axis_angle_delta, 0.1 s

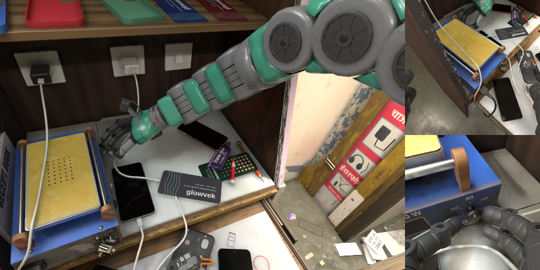R 763 91 42, 30 75 -59, 93 -37 1, 23, tips 0 -20 144, 12 20 147, -12 18 146. L 511 344 256, 45 -58 -68, -80 -60 -1, 126, tips 0 75 145, 12 -74 147, -12 -74 147. Camera 299 137 507, 60 -42 -68, -48 -87 12

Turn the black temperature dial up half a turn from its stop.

right position: 0.1 -0.1 0.0; rotation: -0.19 -0.98 0.03 8.4; gripper: 2.8; thumb: 0.0 -0.6 0.2; index: 0.0 -0.1 0.0; middle: 0.0 0.0 0.0
left position: 0.0 0.0 0.0
